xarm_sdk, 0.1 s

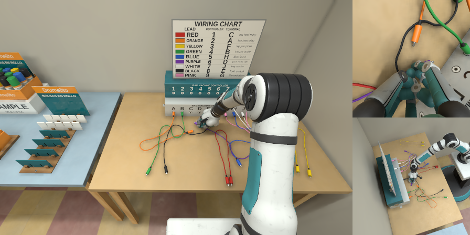R 656 34 851, 22 31 -93, 94 -31 12, 15, tips 0 24 106, 12 -4 147, 8 9 147, 5 -9 126, 23 9 80. Base. Head 0 45. Camera 23 186 1557, 71 0 -71, 0 -100 0
arm.set_servo_cartesian([655.6, 34.5, 851.3, 172.7, -21.0, 74.3])
arm.set_gripper_position(81)
arm.move_thumb(0.0, 24.0, 105.6)
arm.move_index(12.3, -4.1, 146.5)
arm.move_middle(7.6, 9.5, 146.7)
arm.move_ring(5.3, -9.1, 126.5)
arm.move_little(23.0, 9.3, 79.8)
base.move(0.0, 0.0, 0.0)
head.move(0.1, 45.0)

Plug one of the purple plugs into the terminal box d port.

arm.set_servo_cartesian([655.8, 35.0, 855.2, 172.8, -20.8, 73.7])
arm.set_gripper_position(131)
arm.move_thumb(0.0, 27.6, 98.3)
arm.move_index(13.4, 0.9, 145.6)
arm.move_middle(10.5, 7.0, 146.6)
arm.move_ring(11.4, -15.8, 113.9)
arm.move_little(20.0, 7.0, 92.5)
